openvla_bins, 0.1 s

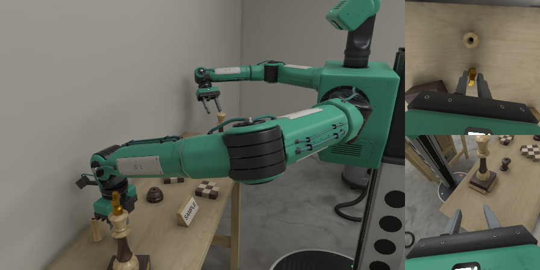R 57 -123 1457, 30 88 -36, -92 17 -37, 50. L -218 260 788, 2 93 36, 42 -33 84, 21. Camera 553, -2 -93 -36

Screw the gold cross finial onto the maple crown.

128 128 128 128 128 128 116 128 128 128 128 128 128 0
